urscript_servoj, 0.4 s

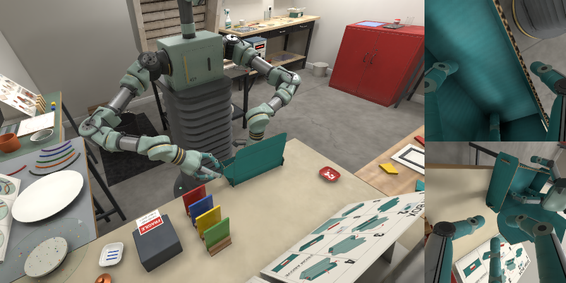R joints 51 57 -61 106 109 -55 -19, 510 -179 965, 29 69 -66, 26 61 75, 39, tips 0 -27 146, 24 14 147, -24 14 147. L joints 72 18 -90 92 101 -101 104, 489 42 874, 4 0 -100, -100 5 -4, 123, tips 0 68 146, 62 -35 146, -60 -36 146. Torso joints 433. Base. Camera 987 -421 1549, -69 35 -63, 50 86 -7
servoj([0.8869, 1.0015, -1.0638, 1.8477, 1.8977, -0.9650, -0.3311]) # right
rq_move(184) # right
set_thumb([0.000, -0.027, 0.146]) # right
set_index([0.024, 0.014, 0.147]) # right
set_middle([-0.024, 0.014, 0.147]) # right
servoj([1.2523, 0.3181, -1.5791, 1.6108, 1.7649, -1.7650, 1.8070]) # left
rq_move(34) # left
set_thumb([0.000, 0.068, 0.146]) # left
set_index([0.062, -0.035, 0.146]) # left
set_middle([-0.060, -0.036, 0.146]) # left
set_torso([0.433])
set_base([0.000, 0.000, 0.0000])

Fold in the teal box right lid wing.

servoj([0.8806, 0.9482, -1.0806, 1.9046, 1.7358, -0.9069, -0.1872]) # right
servoj([1.2314, 0.3077, -1.5807, 1.5717, 1.7875, -1.7574, 1.7702]) # left
rq_move(60) # left
set_index([0.061, -0.033, 0.147]) # left
set_middle([-0.050, -0.027, 0.148]) # left
set_base([0.000, 0.000, 0.0001])
